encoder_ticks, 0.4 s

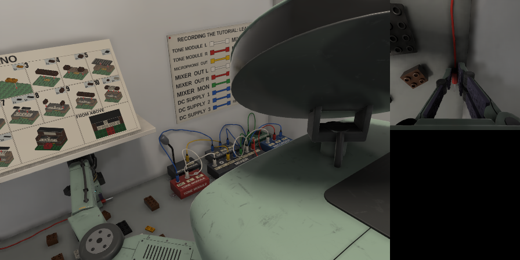R joints -50 87 78 61 -84 -80 80, 920 196 30, 32 -10 -94, 95 0 32, 13. Torso joints 579. Base. Camera -19 294 706, 78 -45 -43, -53 -84 -8
1482,3042,2936,2745,1087,1141,2963,13,579,0,0,2048

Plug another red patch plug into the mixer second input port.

1360,2988,2916,2958,1190,1295,2887,7,579,0,0,2048
